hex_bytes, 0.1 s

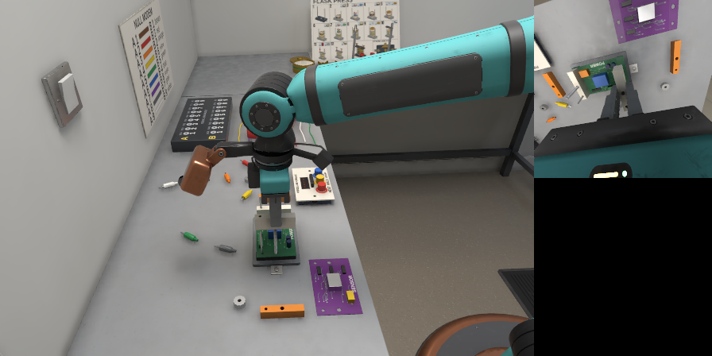R -1 458 550, 0 100 0, 2 0 -100, 13. Base. Camera 1372, -2 56 83, 100 4 0

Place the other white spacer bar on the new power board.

803800841800800800EB1800800800
